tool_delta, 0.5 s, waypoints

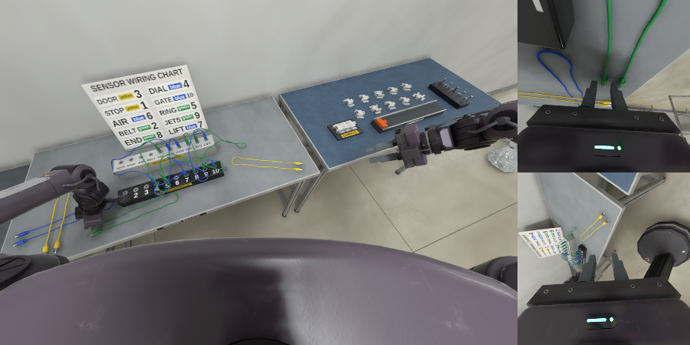R 367 457 326, -65 73 22, 54 64 -55, 28. L -638 681 161, -52 82 -25, 43 -1 -90, 24. Base. Head 0 60. Camera 707, 0 87 49, 100 0 0

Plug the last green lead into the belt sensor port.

R500500500500500500500 L507500509500500500500 B500500500 E499500
